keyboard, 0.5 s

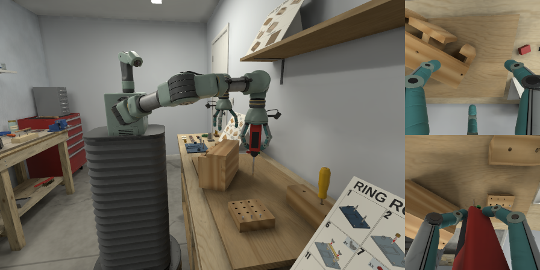R 206 216 746, 0 100 0, -31 0 -95, 34, tips 0 -18 144, 25 15 144, -26 9 145. L 118 198 1086, 1 100 -2, -62 2 78, 129, tips 0 73 146, 63 -36 146, -63 -36 147. Base. Camera 462, 0 22 97, 100 1 0

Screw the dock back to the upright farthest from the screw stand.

R> a11 f9 s96 x14 L> x17 thumb 0 -4 0 index -7 4 0 middle 7 4 0
